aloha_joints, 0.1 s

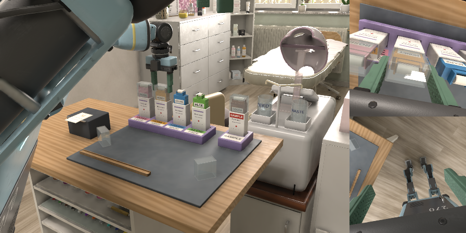R joints 154 -2 -83 55 -57 115 -112, 431 33 506, 0 0 -100, 0 -100 0, 110. L joints -45 108 58 45 102 -87 17, 433 736 165, 0 0 -100, 72 -69 0, 58. Torso joints 436. Base. Camera 288 -479 534, 14 92 -37, 99 -17 -4
[-0.780, 1.885, 1.011, 0.789, 1.787, -1.517, 0.304, 0.53, 2.684, -0.041, -1.446, 0.962, -0.996, 2.010, -1.960, 1.00, 0.436, 0.000, 0.000, 0.000]

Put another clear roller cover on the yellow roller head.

[-0.792, 1.888, 1.011, 0.783, 1.796, -1.508, 0.300, 0.51, 2.683, -0.043, -1.447, 0.959, -0.997, 2.011, -1.961, 1.00, 0.436, 0.000, 0.000, 0.000]
